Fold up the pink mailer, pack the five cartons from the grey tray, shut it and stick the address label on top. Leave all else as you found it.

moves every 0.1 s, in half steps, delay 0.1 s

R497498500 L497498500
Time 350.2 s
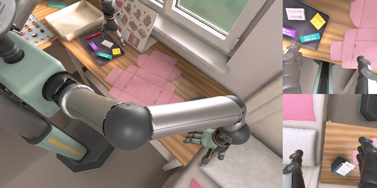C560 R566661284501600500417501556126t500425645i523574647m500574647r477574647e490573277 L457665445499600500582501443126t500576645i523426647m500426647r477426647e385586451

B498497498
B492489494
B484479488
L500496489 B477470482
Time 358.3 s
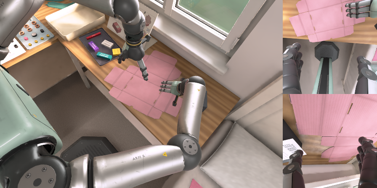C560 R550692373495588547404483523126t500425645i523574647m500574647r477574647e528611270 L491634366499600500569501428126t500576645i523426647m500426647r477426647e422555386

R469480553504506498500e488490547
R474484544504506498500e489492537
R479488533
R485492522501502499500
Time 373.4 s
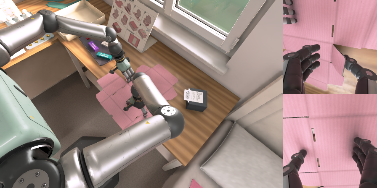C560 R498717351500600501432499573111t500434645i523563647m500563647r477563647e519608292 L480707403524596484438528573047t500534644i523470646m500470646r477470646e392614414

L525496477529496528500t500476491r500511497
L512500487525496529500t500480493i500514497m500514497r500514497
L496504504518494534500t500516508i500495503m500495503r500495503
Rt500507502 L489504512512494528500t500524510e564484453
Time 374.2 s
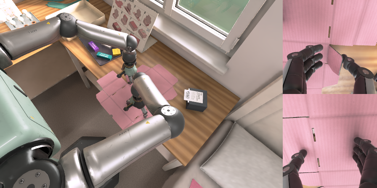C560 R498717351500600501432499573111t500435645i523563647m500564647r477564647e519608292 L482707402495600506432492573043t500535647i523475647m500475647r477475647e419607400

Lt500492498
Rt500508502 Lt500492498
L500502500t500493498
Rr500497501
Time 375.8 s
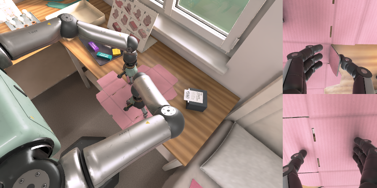C560 R498717351499600501432499573111t500435644i523563646m500563646r477564646e519608292 L483707401495600506434492574034t500526645i523475647m500475647r477475647e420608399

Lt500490500i500482502m500517495r500482502
Rt500510503i500499501r500494502 Lt500480497i500482501m500517494r500482501
Lt500480497i500482500m500517494r500482500
Lt500480495i500481498m500516492r500481498
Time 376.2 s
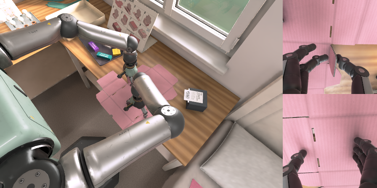C560 R498717351499600500432499573111t500435644i523563647m500563646r477564646e519608292 L483707401495600506434492574008t500516644i523458648m500491643r477458648e420608399

Lt500480494i500484498m500515491r500484498
Lt500481494i500490499m500515491r500490499
Lt500480493
Lt500481492
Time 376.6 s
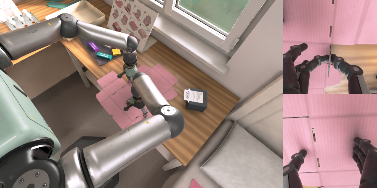C560 R498717351499600500432499573111t500435645i523563647m500563646r477564646e519608292 L483707402495600506434492574000t500508644i523441647m500493642r477441647e420607399

Rt500511502r500493501 Lm500519490
Lt500483492m500520489
Rm500497501
Ri500499500r500493502
L500502497503500497500
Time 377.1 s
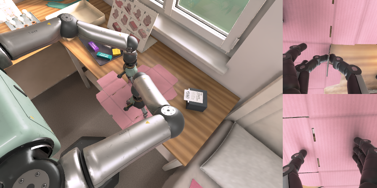C560 R498717351499600500432499573111t500435645i523563647m500563646r477563646e519608292 L483707401495600506434492574000t500506645i523439647m500491643r477439647e420607399

L493502490515500487500
L486502483525498480500
Rt500512503 L481502476529498475500
L480504475529496475500
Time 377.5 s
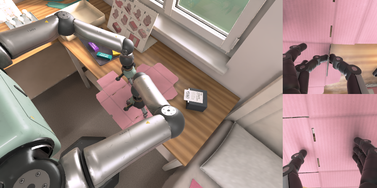C560 R498717351499600501432499573111t500435645i523563647m500563646r477563646e519608292 L482707401501599514433490574000t500506645i523439647m500491643r477439647e415607403

L478508471528494477500
Rr500493502 L475512468522492483500
L472516468508488489500
L474522472494488497500
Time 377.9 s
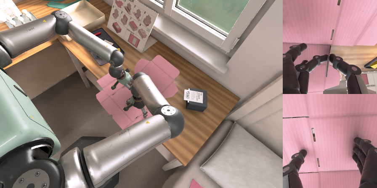C560 R498717351500600501432499573111t500435645i523563647m500563646r477563646e519608292 L479707396517592535428487569000t500506645i523439647m500491643r477439647e411609405

L477524478480488506500
L480526483471490513500e489508506
L484526488466494518500
Rt500513502 L487526490465496519500
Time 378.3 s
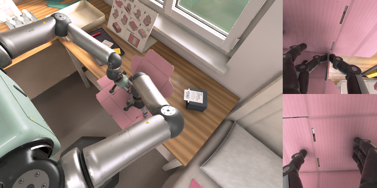C560 R498717351500600501432499573111t500435645i523563646m500563647r477563646e519608292 L474710391513595529422492562000t500505645i523439647m500491643r477439647e409612406

L490528493465496522500
Rr500492502 L491526495471498522500
hold
Rm500497502
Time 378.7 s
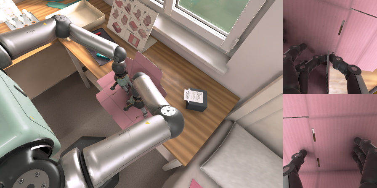C560 R498717351500600501432499573111t500435645i523563646m500563646r477563646e519608292 L471715389499600506421495561000t500505645i523439647m500491643r477439647e410614405

Ri500499501
hold
Rm500496501 L497508497
Rr500492502 L497514497
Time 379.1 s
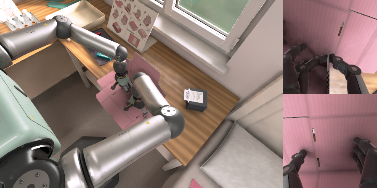C560 R498717351499600501432499573110t500435645i523563647m500563647r477563647e519608292 L471715389497600505421495561000t500505645i523439647m500491643r477439647e410614405

Ri500499500 L499518499
L499520499
L499522501499500501500
L497526503
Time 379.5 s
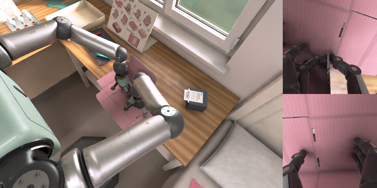C560 R498717351500600501432499573110t500435645i523563647m500563647r477563647e519608292 L471716389498600504421496562000t500505645i523440646m500491643r477439647e410615405

L499528501
L499530501i500499501
Rt500513503 L499532501
Li500499502
